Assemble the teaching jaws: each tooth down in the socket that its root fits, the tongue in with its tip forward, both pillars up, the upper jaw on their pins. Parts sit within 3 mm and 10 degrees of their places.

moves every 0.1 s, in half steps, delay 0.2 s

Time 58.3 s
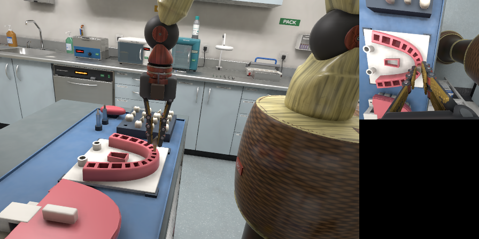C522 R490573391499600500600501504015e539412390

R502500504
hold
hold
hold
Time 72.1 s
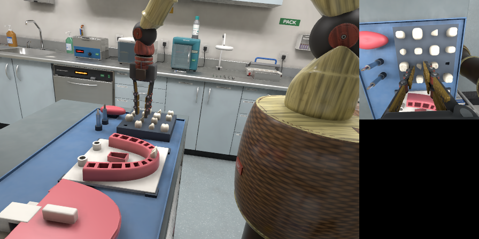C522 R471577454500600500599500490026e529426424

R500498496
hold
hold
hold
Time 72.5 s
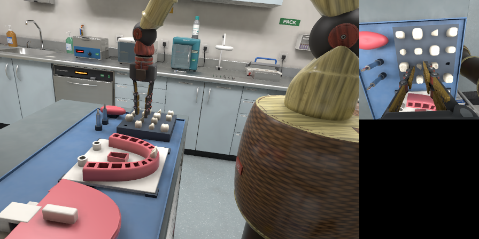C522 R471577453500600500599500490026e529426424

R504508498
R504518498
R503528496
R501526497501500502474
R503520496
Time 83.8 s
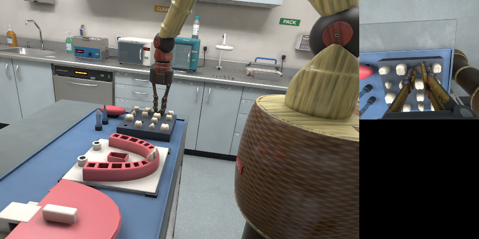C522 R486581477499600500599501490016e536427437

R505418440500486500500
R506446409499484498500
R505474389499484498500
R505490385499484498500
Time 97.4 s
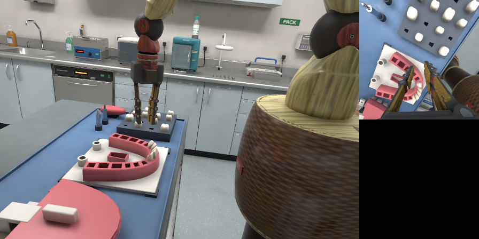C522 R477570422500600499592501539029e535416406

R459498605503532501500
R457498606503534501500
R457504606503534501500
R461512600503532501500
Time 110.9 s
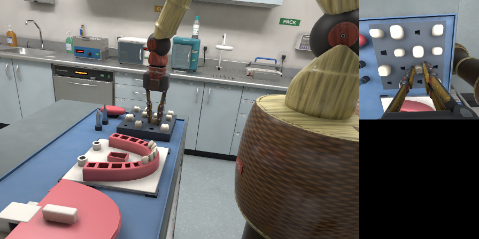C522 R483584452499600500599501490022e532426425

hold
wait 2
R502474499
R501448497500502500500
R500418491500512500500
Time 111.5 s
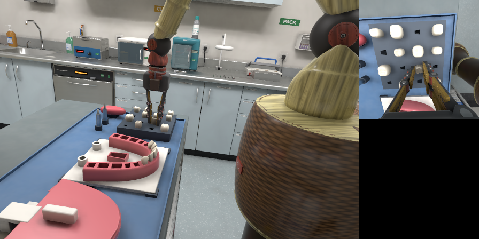C522 R483583452500600500599500490022e532426424

R502408477500522500500
R500418447500530500500
R498442417499534498500
R496470398499536498500
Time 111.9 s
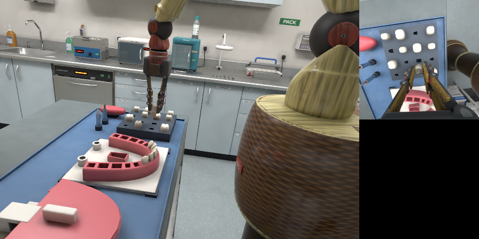C522 R483567447499600501597502477022e541415417

R494488392497538499500
R496498389497538499500
R499498390498538501500
R499498390498536501500
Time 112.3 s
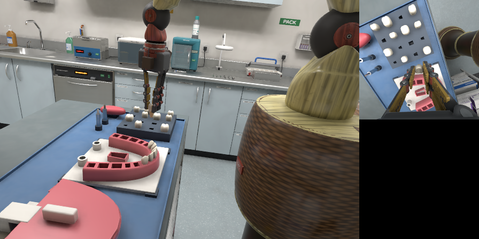C522 R481563426500600501588501452022e542411406

R499498390498536501500
R496498389498538501500
R496498389498538501500
R495498390496538502500
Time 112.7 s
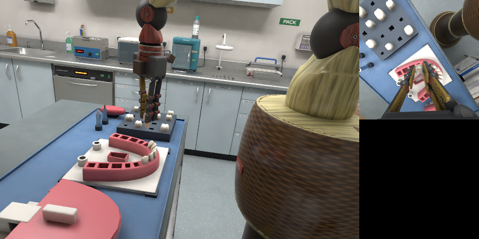C522 R481563406500600502575501434022e542410398

R496502393496536500500
R497516400496536500500
R498532410498534501500
R499546445498524501500
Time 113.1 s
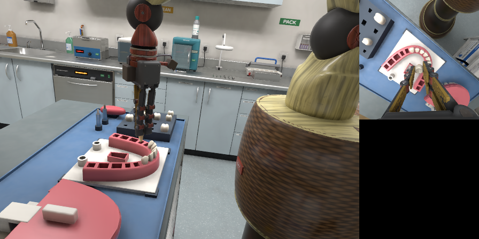C522 R480564384500600501555501416022e542410387

R501548479
R503532501
R502510504
hold
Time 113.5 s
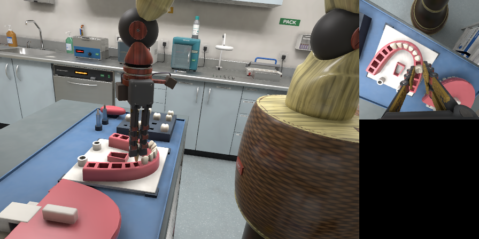C522 R479574374500600500543500410022e535416381

hold
hold
hold
R500498504
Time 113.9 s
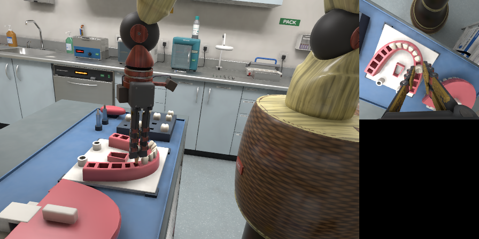C522 R479573374499600500543500410022e535416381

R501498506
hold
hold
hold
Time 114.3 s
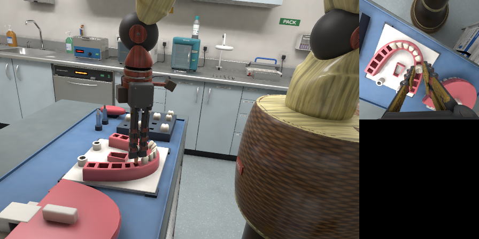C522 R479574375499600500543500410022e535416381

R503502501
R504510503500502500500
R504520503
R504526503
R504526503
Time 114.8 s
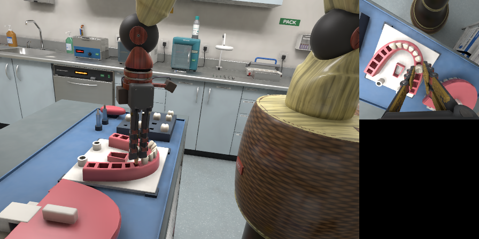C522 R479575375500600500542500409022e533417381

R504522503498500501511
R501512502
R501506502
hold
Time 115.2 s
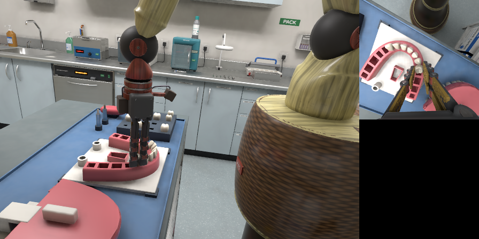C522 R479581375500600500542500409022e530420381

hold
hold
hold
hold
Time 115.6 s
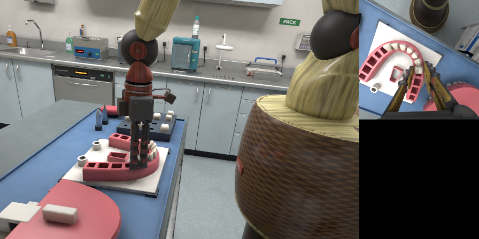C522 R479582375499600500542500409033e530421381

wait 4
R504496503
Re489498494
hold
hold
R503474501
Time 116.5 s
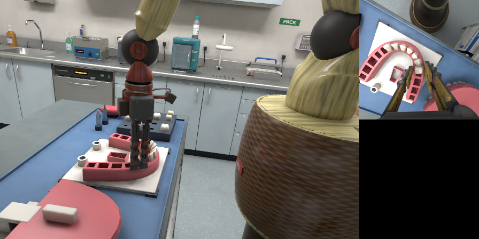C522 R479582375499600500542500409034e529421381

R503452507500498500500
R508440536501486502500
R517450569500474500500
R520468594500468500500
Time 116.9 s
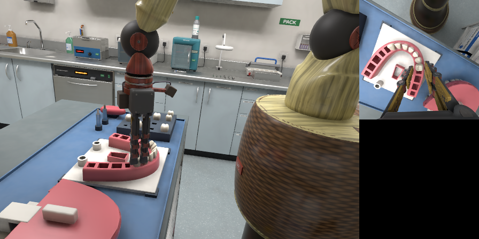C522 R479576376499600500543500410034e532418381

R521486605500466500500
R522496609502464499500
R522498607502464499500
R522498607502466499500
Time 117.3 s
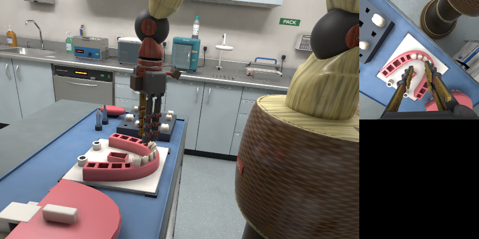C522 R484571397499600499565500424034e539412393

R522498609502466499500
R522498609502466499500
R522498609503466501500
R522498607503466501500
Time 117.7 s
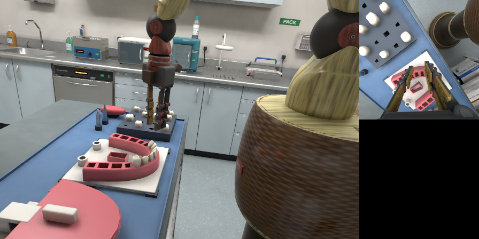C522 R488570419499600499582500442034e541412405

R522498607503466501500
R522498607504466498500
R523500606504466498500
R521506605503466501500
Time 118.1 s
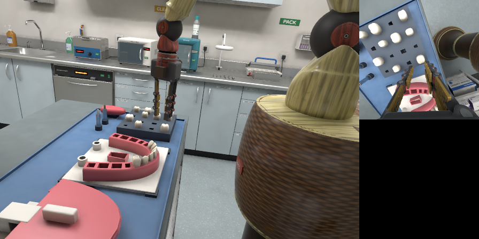C522 R493570441499600499593500463034e543413416

R523514600503466501500
R516526576502472499500
R511532546502480499500
R504524518
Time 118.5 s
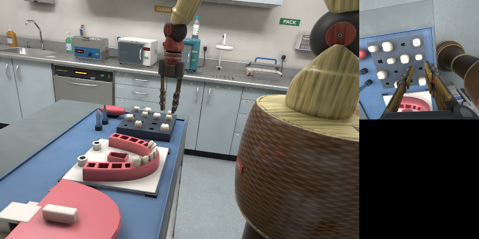C522 R496573459499600499599501483034e544416425

hold
hold
hold
R504498498
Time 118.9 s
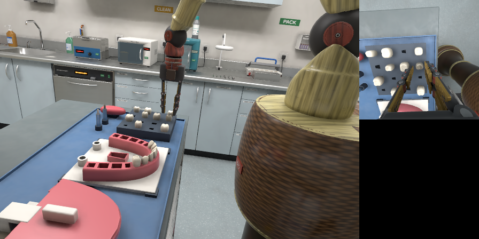C522 R497577463499600499599500489034e542420430

hold
R501500497
R500498496
hold
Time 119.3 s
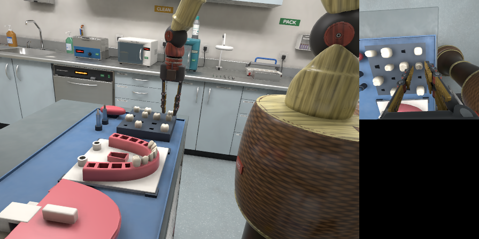C522 R497577464499600499599501489034e542420430

R503496496
hold
hold
R502508499
R502522499
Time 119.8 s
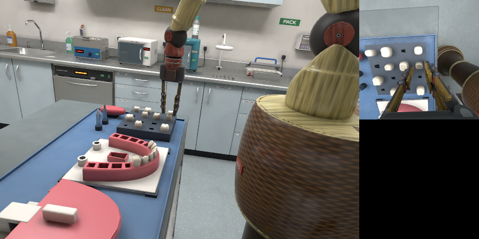C522 R497577463499600500599500489034e542420430

R504530498500498500500
R504528498500498500467
R502518499
R501510497
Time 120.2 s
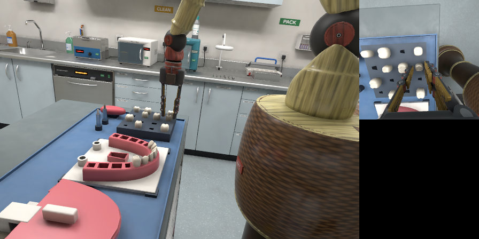C522 R497582463500600499599500490034e540424432

hold
R503498496
hold
hold
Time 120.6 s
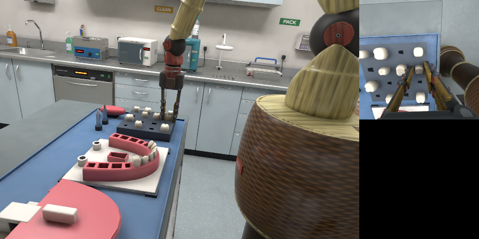C522 R497585463500600499599500490026e539425432

hold
hold
hold
hold
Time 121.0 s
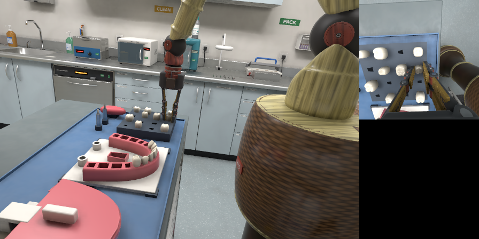C522 R497585463500600499599500490023e539425432

R501494497
hold
hold
hold
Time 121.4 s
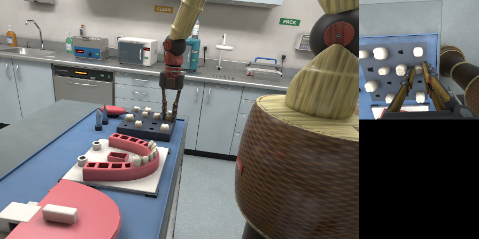C522 R497584463500600499599500490022e539425432

R504470498
R503442496503498501500
R500414491503486501500
R499410474500472500500
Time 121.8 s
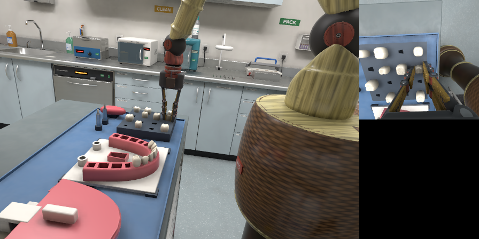C522 R497581463499600500599501490022e542421430

R490424451499464498500
R483448426499460498500
R479474408499458498500
R476488403498458501500
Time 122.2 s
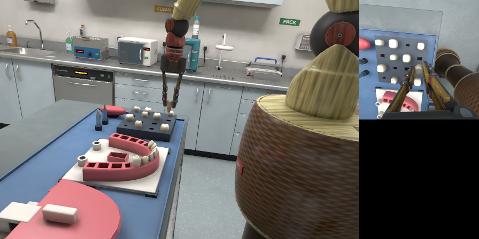C522 R496565456499600501600501509022e547411420

R480496401498460501500
R481498403498460501500
R480498401498458501500
R480498401498458501500
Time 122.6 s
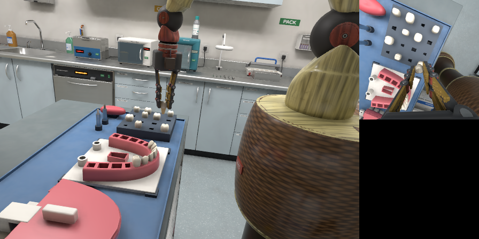C522 R490563437499600501593500537022e546409410

R478498402498458501500
R478500402497458499500
R480512406497458499500
R482526414498462501500
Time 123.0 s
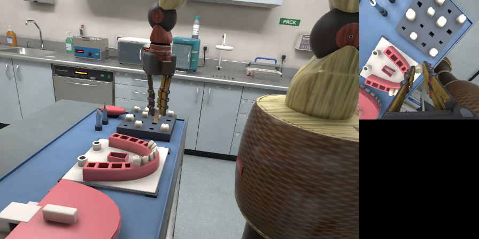C522 R486564417500600501578500563022e544409401

R490542445496474502500
R496550478496486502500
R502536499
R502514504
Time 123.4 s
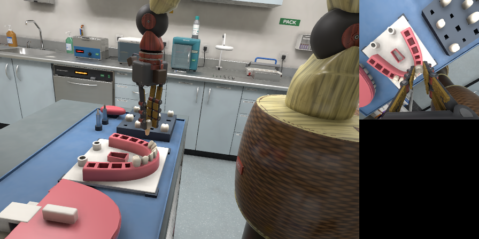C522 R482570402500600501561499579022e537414396

hold
hold
hold
hold
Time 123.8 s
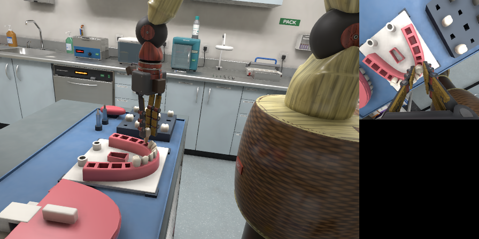C522 R482574403499600500561501580022e536415396

hold
R499498503
hold
hold
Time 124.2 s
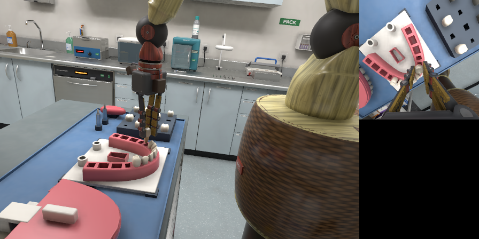C522 R482574402499600500561500580022e536415396

hold
R505502502
R508510503
R508520503
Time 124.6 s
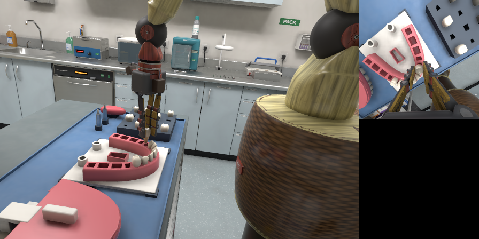C522 R482574403499600500561500580022e536415396

R504524503
R503526501
R503522501500498500511
R503514501
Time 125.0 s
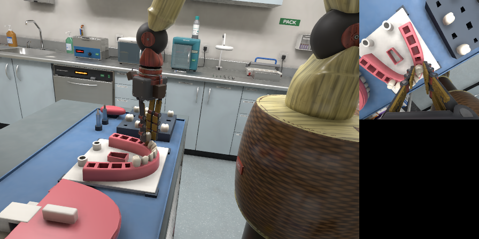C522 R483579403500600500561500580022e533418397

R503506501501500502500
hold
R502498499
hold
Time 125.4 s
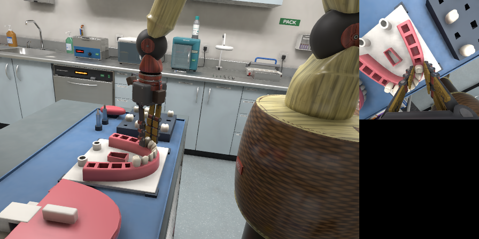C522 R483582403499600500560500580034e531420397

hold
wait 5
R504496503
hold
hold
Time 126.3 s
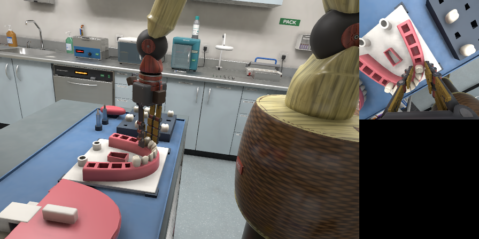C522 R483582403499600500560500580033e531420397

hold
R502474499
R502452504500502500500
R498442528500516500500
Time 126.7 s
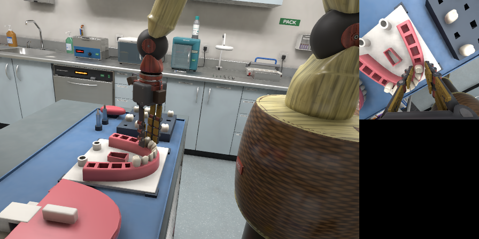C522 R483581403499600500560500580033e532419397

R495454555499530498500
R487470577499536498500
R485484585500538500500
R485496586500538500500
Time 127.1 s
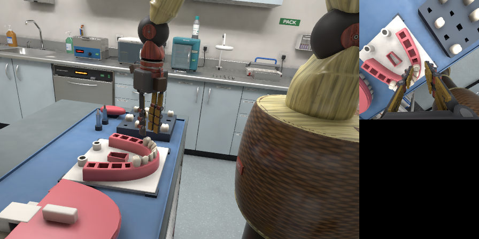C522 R482571410499600500571501571033e537414401

R487498586500538500500
R487498586502538499500
R487496586503538501500
R489496585503538501500
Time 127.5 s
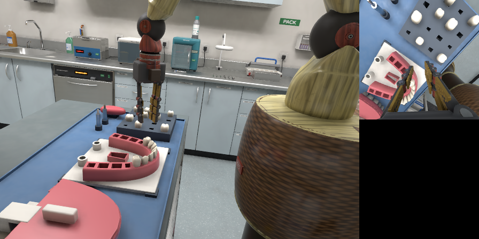C522 R478571428499600499587501549033e536416410

R488498583502538499500
R486498584502538499500
R485500585502538499500
R486504584503538501500
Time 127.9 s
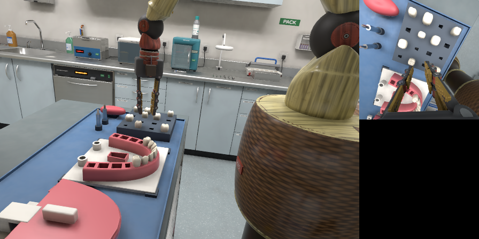C522 R476571445500600499597500524033e534420419

R488510578501536502500
R492522559501530502500
R496532537502524499500
R499524516502514499500
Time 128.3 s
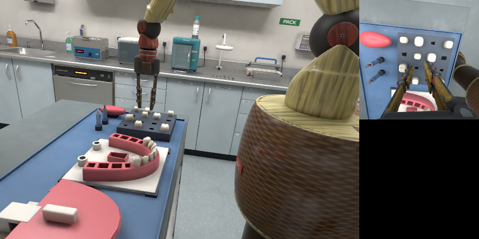C522 R473573463499600499600501498033e532425429

R499508503
R503496496
hold
hold
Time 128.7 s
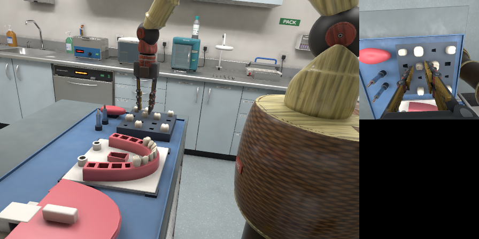C522 R472577466500600499599500490033e530428430

hold
R501498497
hold
hold
